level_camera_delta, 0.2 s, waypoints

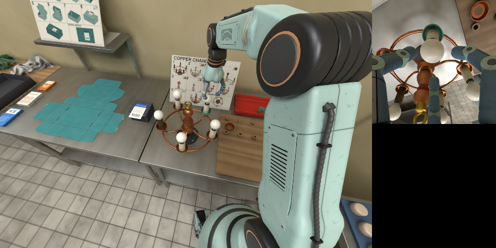R 116 449 516, 0 100 0, 40 0 -92, 58, tips 0 -37 146, 32 18 146, -32 19 146. Base. Head -4 54. Camera 1547, 0 81 59, 100 0 0

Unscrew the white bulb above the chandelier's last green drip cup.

R498523503500500500495t500504500i496498500m503498500 B500500500
